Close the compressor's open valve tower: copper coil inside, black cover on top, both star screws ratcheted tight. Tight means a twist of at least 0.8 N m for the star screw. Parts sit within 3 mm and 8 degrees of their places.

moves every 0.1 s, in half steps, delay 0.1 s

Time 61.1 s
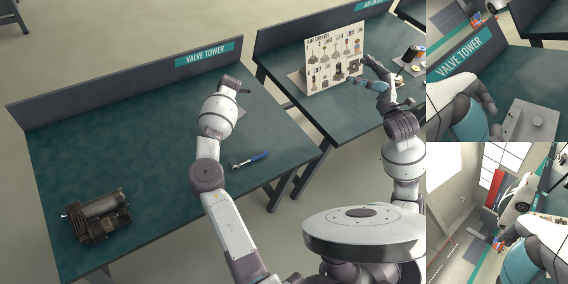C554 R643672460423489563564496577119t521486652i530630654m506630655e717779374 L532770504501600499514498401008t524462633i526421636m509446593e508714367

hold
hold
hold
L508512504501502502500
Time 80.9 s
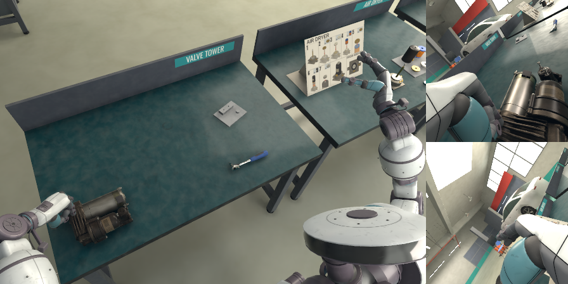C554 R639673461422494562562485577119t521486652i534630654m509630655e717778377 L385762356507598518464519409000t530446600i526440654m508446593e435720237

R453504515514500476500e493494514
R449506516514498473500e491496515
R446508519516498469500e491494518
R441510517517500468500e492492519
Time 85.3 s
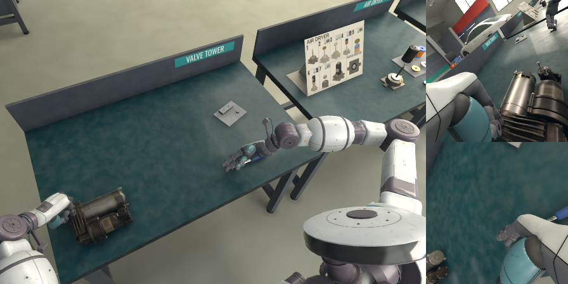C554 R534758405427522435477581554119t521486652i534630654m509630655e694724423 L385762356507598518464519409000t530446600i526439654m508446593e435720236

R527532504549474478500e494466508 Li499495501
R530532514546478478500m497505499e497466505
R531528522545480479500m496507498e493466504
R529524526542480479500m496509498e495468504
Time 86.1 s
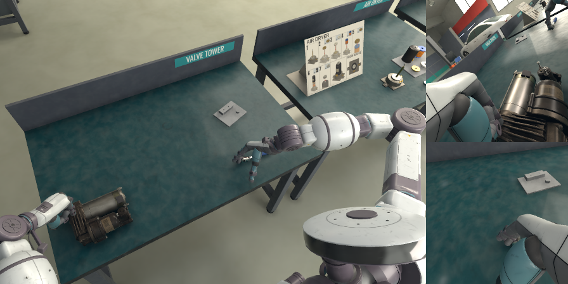C554 R549769411462579453468537587119t521486652i534630654m508633654e693710424 L385762356507598518464519409000t530446600i525438654m508446593e435720236

R524500532533488481500m499500500e498476501 Li499495501
R523500531532488482500e496476501 Li499495501
R518498529529488484500m500498500e500476500
R518496529526490484500m501497501e497482500 Li499494501
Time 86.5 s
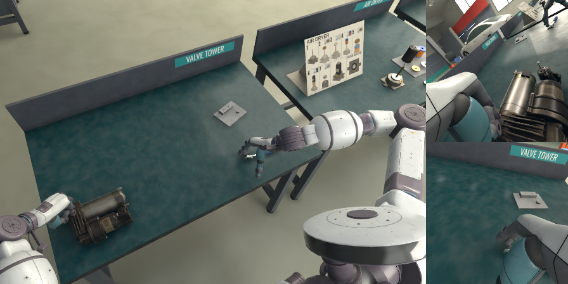C554 R555770419477593471462519591119t521486652i534630654m507634654e693704424 L385762356507598518464519409000t530446600i525438654m508446593e435720236

R517492527524492485500m502497501e502480499
R515494524523494487500e500482500
R512492524521494488500e500482500
R512494521518494488500e497484500
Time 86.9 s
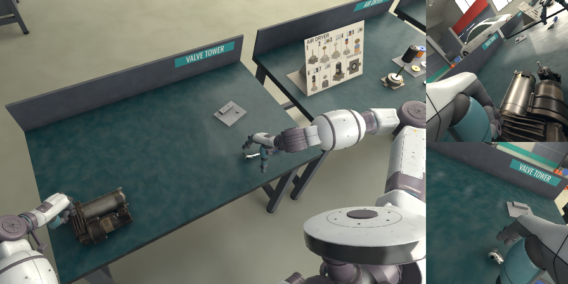C554 R561768425487598488458506590119t521486652i534630654m509631654e693700424 L385762356507598518464519409000t530446600i525438654m508446593e435720236

R508492519515496490500e497484500 Li499494501
R507494518514496491500
R504494515511496494500
R505496512508498494500
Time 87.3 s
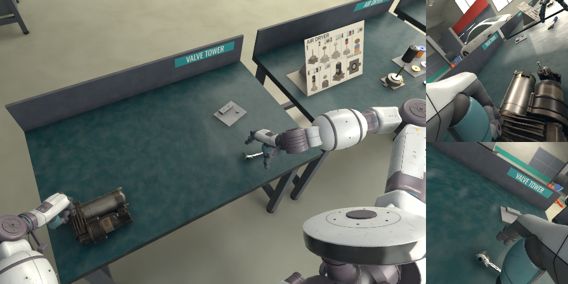C554 R564766429494600499455498589119t521486652i534630654m509631655e693698423 L385762355507598518464519409000t530446600i525438654m508446593e435720236

R502498509506500495500
R498500507505500496500
Li499493501
hold
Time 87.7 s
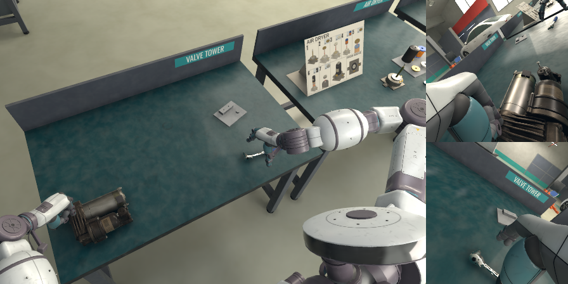C554 R566764431497600505454495589119t521486652i534630654m509631655e693697423 L385762355507598518464519409000t530446600i525438654m508446593e435720236

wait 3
R493506504 L495540504
R491506505
hold
hold
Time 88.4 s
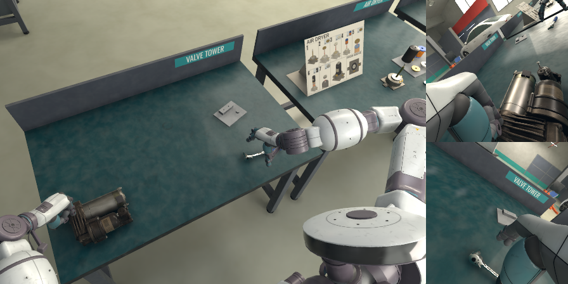C554 R565765431497600505454494589119t521486652i534630654m509631655e692697424 L385762356507598518464519409000t530446600i525438654m508446593e435720236

R510508515499502498500i500499500m500499500
R526512528499506498500t500504501i500496501m500496500e530502483 Li498492501
R543514543500510500500t500507501i500493501m500492500
R550514552500512500500t500510501i500491501m500490500
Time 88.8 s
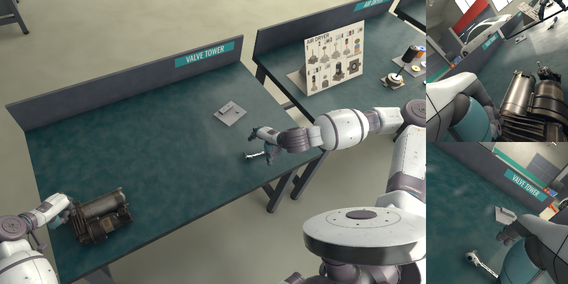C554 R568766434498600504455495589119t521487652i534628654m509629655e695698422 L385762356507598518464519409000t530446600i525438654m508446593e435720236

R545514546499512498500t500510500i500489500m500489500
R531510534500508497500t500511500i500489500m500489500
R512508518502504499500t500511500i500489500m500489500
Rt500511500i500490500m500489500
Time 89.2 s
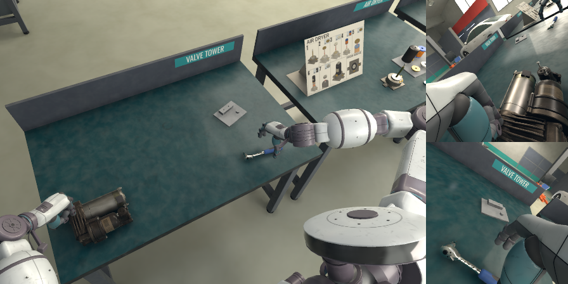C554 R578768442498600505462495592096t522500653i534615655m509616654e704700417 L385762356507598518464519409000t530446600i525438654m508446593e435720236

Rt500511500i500489500m500489500 Li498492501
Rt500512500i500489500m500488500
Rt500511500i500489500m500488500 Li498491501
Rt500510500i500489500m500488500
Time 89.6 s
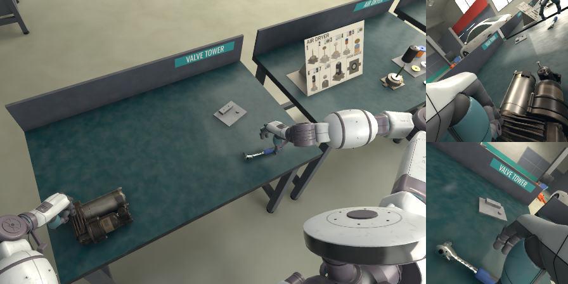C554 R579768443498600505463494593069t522513653i534602655m509603655e705701417 L385762355507598518464519409000t530446600i525438654m508446593e435720236

Rt500509500i500489500m500489500
Rt500509500i500494500m500495500
Rt500508500i500494500m500495500
Rt500504499i500495499m500496499
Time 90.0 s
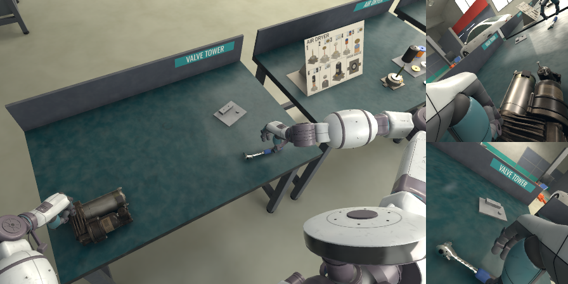C554 R579768443498600505463494593044t522525653i534589655m509589655e705701417 L385762355507598518464519409000t530446600i525438654m508446593e435720236

Rt500498500i500499500m500499500
R496506501t499500500i500499500m500499500
R496516495499504498500t500508499i499496499m500496499
R496530493499506498500t502526494i499487497m500488496
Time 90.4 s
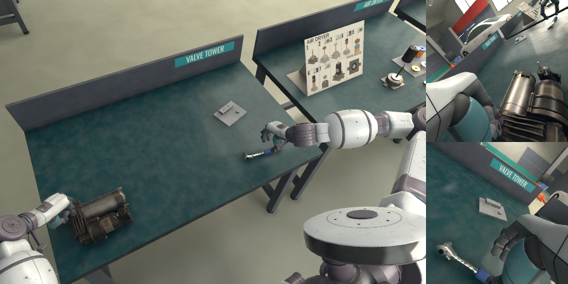C554 R579768443498600505463494593039t521527653i534586655m509587654e705701417 L385762355507598518464519409000t530446600i525438654m508446593e435720236

R496538493499506498500t500501500i500501500m500500501
R496538495m500504501e494506505
R496536498e495502504 Li498491502
R496530501
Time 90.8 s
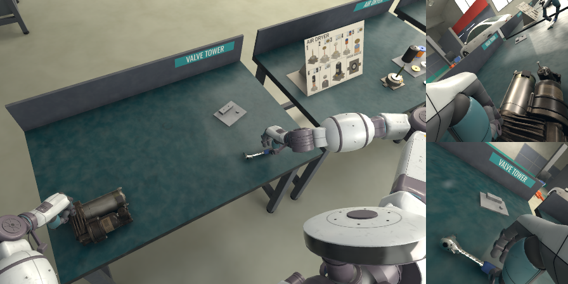C554 R579774441499600505466495594027t522536652i533583654m509584654e703702418 L385762355507598518464519409000t530446600i525438654m508446593e435720236

R496520501
hold
hold
hold
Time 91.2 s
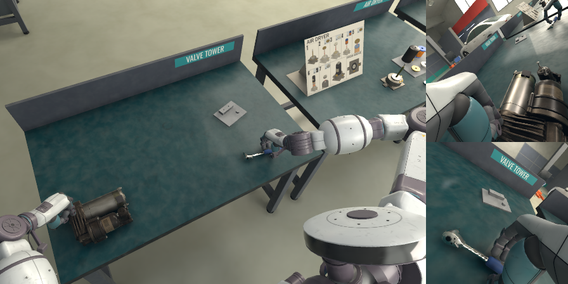C554 R580778441499600505466495594035t521530653i534586654m509586654e703703418 L385762355507598518464519409000t530446600i525437654m508446593e435720236

R495506504
R494510505501502502500
R494514505
R495514504
R495504504
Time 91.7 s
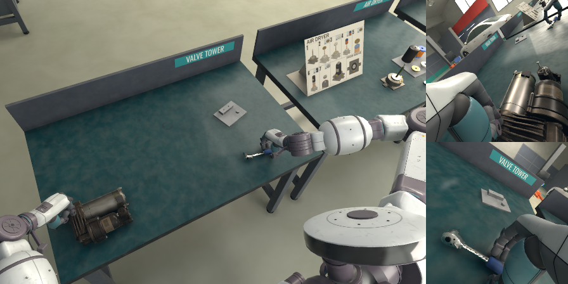C554 R579779441498600505467494594036t520530653i534586654m509586654e703703418 L385762355507598518464519409000t530446600i525437654m508446593e435720236

hold
R495504504
hold
hold
hold
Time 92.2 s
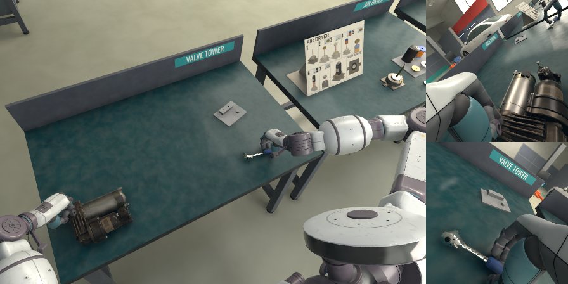C554 R579779441498600505467494594036t521530653i534586654m509586654e703704418 L385762355507598518464519409000t530445600i525437654m508446593e435720236

R495506504t500503500i500497500m500498500
Rt500506500i500494500m500494500
Rt500510500i500491500m500491500
R495508504t500511500i500489500m500489500
Rt500501500i500499500m500500501
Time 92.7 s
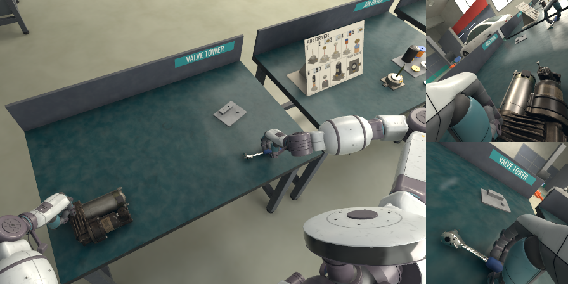C554 R580779441498600505467494594023t521536653i534579655m509580654e703704418 L385762355507598518464519409000t530445600i525437654m508446593e435720236

Rt501510497i499496498m500496498
Rt503526490i498489495m499489494
Rt506543481i497478492m499478490
Rt506542480i497478492m498478490
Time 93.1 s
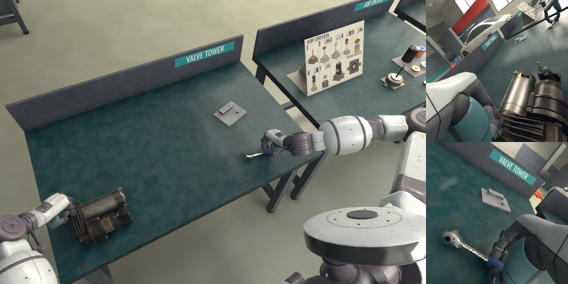C554 R580779441498600505467494594014t521542652i533575653m509577653e703704418 L385762355507598518464519409000t530445600i525437654m508446593e435720236

R494504502 Li498492501
hold
R494500502
R493484501499500498500
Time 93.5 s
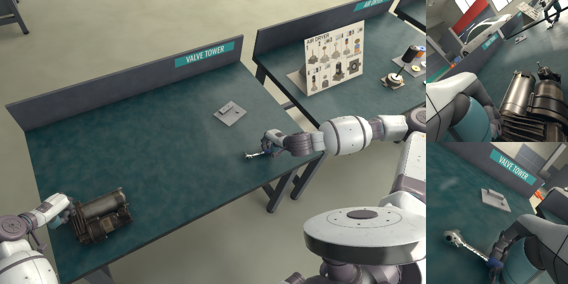C554 R579779441498600505467494594012t521542652i533575654m507576654e703704418 L385762355507598518464519409000t530446600i525437654m508446593e435720236

R486464499497500497500
R466450487493500498500
R443446474486502496500
R423452462482502494500e416456540 Le500506503
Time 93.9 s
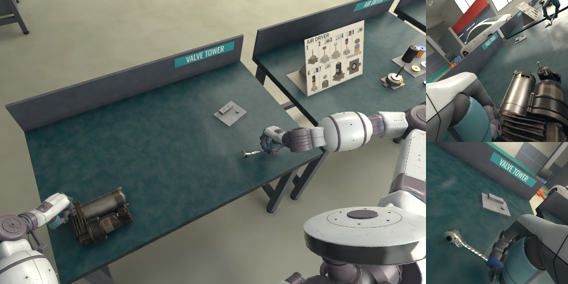C554 R576771438499600502467498595012t521542652i533575654m507575653e701701420 L385762355507598518464519409000t530446600i525438654m508446593e435720236

R409456455478502492500e401450543 L495542504e500506503
R407460452475504492500e392452539
R404460452475504495500e394458532 Li498491502
R404462452475504495500
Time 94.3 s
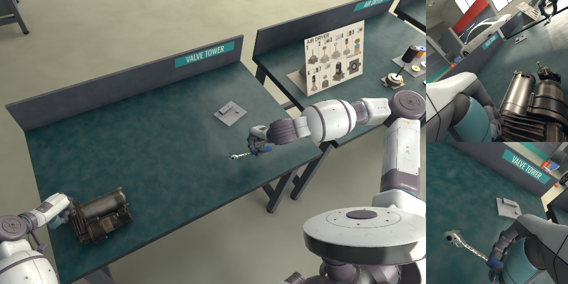C554 R559762427504599486470515594012t521542652i533575654m507575653e681692428 L385762355507598518464519409000t530446600i525438654m508446593e435720236

R404460452476502493500
R405464451475502492500 L497540503
R404462452475502495500e398476511
R405464454475504495500t505541480i497478491m501481491e404474506
